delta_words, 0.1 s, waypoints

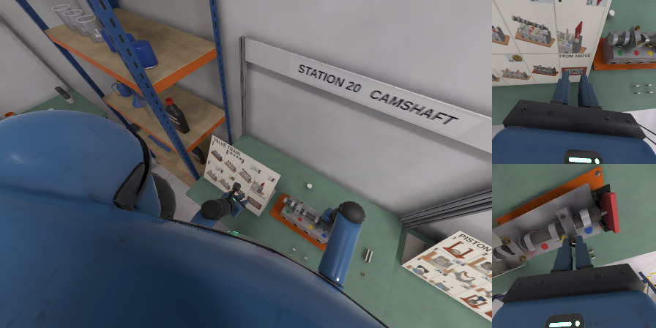R 354 778 148, 0 100 0, 68 0 -73, 12. L -9 727 253, 48 76 44, 67 0 -74, 21. Base. Camera 936, 0 85 52, 100 0 0

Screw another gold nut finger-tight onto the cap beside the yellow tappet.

R left 1 down 3 near 1 tipaway 0 close 12 L right 0 tipaway 0 B500500501
